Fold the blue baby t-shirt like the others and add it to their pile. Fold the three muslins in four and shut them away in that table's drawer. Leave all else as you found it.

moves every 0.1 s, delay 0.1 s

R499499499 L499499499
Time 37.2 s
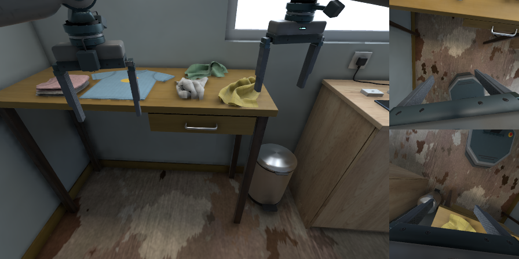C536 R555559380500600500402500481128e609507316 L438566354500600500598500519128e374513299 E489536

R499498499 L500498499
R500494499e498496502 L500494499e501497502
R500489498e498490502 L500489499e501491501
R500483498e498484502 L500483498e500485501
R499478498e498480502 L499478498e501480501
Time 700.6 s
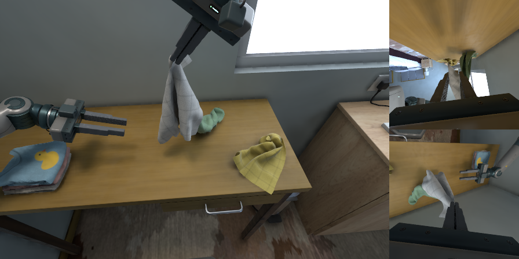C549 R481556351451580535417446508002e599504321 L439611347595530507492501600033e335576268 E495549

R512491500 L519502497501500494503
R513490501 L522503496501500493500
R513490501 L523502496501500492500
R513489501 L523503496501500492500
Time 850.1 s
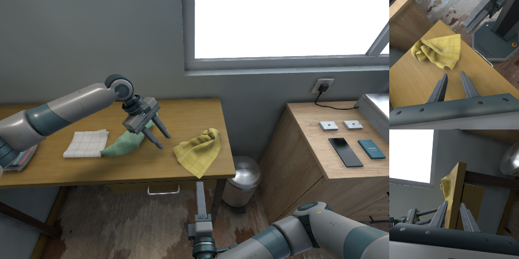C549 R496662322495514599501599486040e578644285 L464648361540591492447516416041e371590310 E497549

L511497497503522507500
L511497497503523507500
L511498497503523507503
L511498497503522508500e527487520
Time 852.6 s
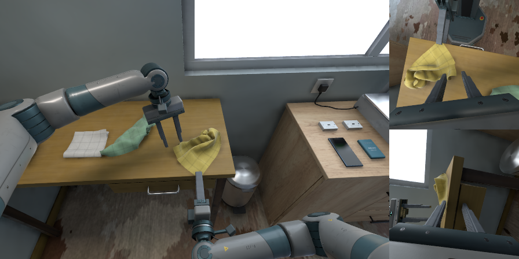C549 R495668334495517598501599483051e582646280 L471647360514597483408507460047e390583325 E497549

R501502497
R501502494500500499497
R501501492
R500499490
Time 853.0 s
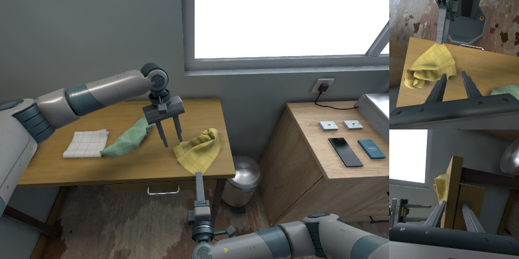C549 R496668333495516599501599484053e582646279 L471647359514597483408507460047e391583325 E497549

R500495491498500500479
R500490494499500500461
R501494495
R501498496497499499483
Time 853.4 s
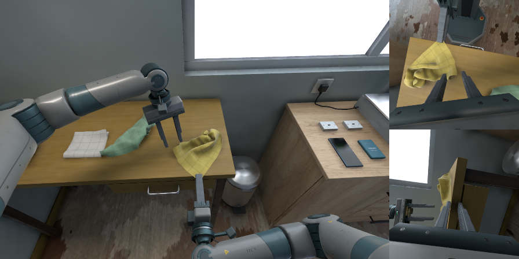C549 R495664333495514599500599486017e582646279 L471647360514597483408507460047e390583325 E497549

R501496498e503501497
R500495503e502500500
R500493501e500499500
hold
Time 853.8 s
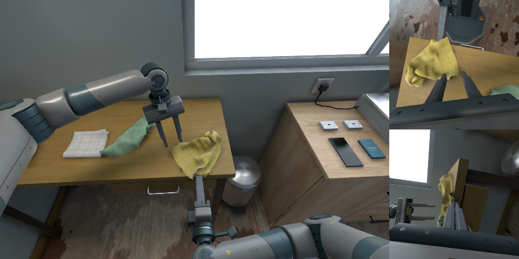C549 R496663331495517598501599483002e582646278 L471647359514597483408507460047e390583325 E497549

hold
hold
hold
R503496496497498500500
R507493491494497500500
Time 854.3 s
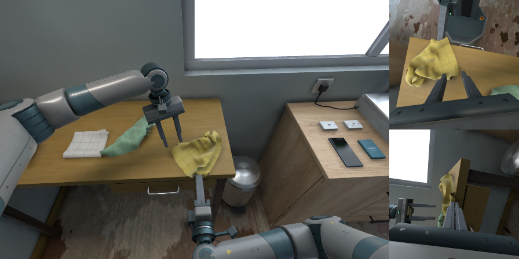C549 R495662331495517598501599483002e582646278 L471647359514597483408507460047e390583325 E497549

R510490486491494501500
R512489482490493502500
R514488482489492502500
R514488482489492502500
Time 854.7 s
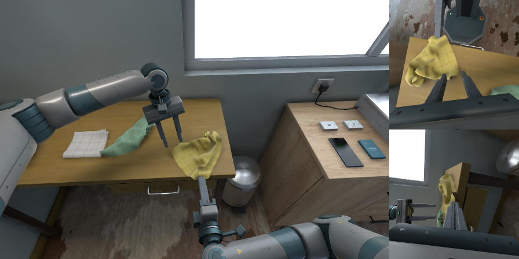C549 R498660328489526596502597474002e589644277 L471647359515597483408507460047e390583324 E497549

R514488485489493502500
R512490487491494502500
R508493492494496501500
R504496495
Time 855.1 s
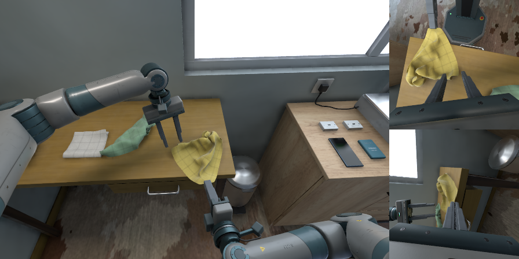C549 R503656322480538590502592462002e599639277 L471647359514597483408507460047e390583325 E497549

R501498498
hold
hold
hold
L502500497503500502497
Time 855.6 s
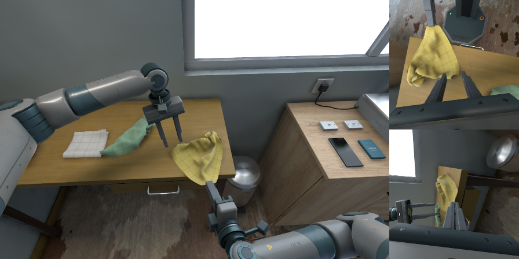C549 R504655322478540589503591460002e601638277 L471647359514597483408507460047e390583325 E497549

L504502495505500504500
L506506494506500506500
L506509494507500507491
L506514494508500507500
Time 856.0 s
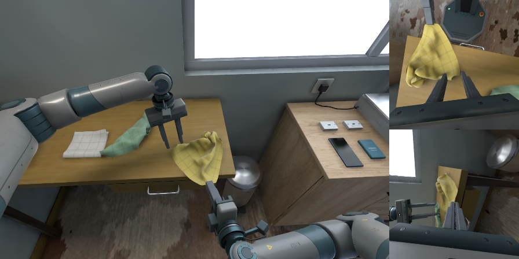C549 R504655322478540589503591460002e601638277 L473649358510599488408504461035e391583325 E497549

L505517495508500507497
L504521496507500506500
L502522498506500505500
L501520498504500503500
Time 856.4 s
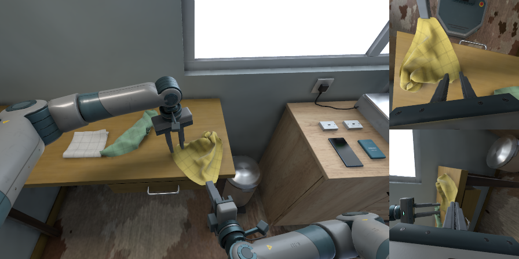C549 R504655322478540589503591460002e601638277 L474655357502600497408500461032e395584326 E497549

L500517499
L500514499
L500512499501500500500
L500508499
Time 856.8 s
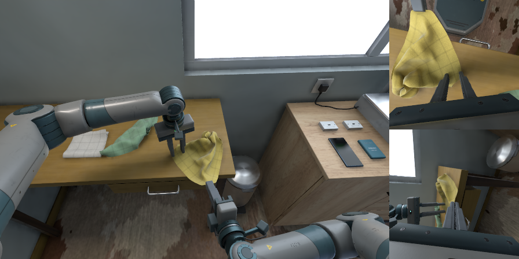C549 R504655322478540589503591460002e601638277 L475661357500600499408500461032e396587325 E497549

L500503499501500500495
L500502499500500500500
L500502499500500500494
L501502499
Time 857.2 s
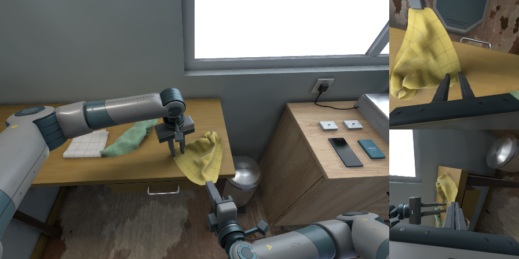C549 R504655322478540589503591460002e601638278 L475662357500600500408500461023e396588325 E497549

L501502499500500500496
hold
L501501500499500500495
hold
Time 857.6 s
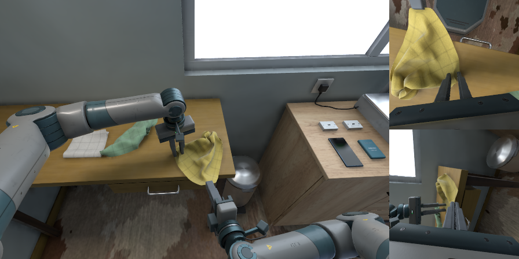C549 R504655322478540589503591460002e601638278 L475662357500600501408500461016e397588325 E497549

L501501500500500500495
hold
L501501499500500500494
L502501499500500500494
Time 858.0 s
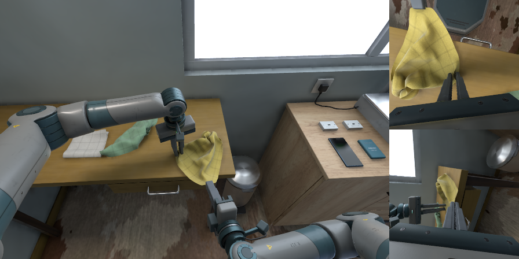C549 R504655322478540589503591460002e601638278 L475662358500600500408500461004e397588326 E497549

L503501500
hold
hold
hold
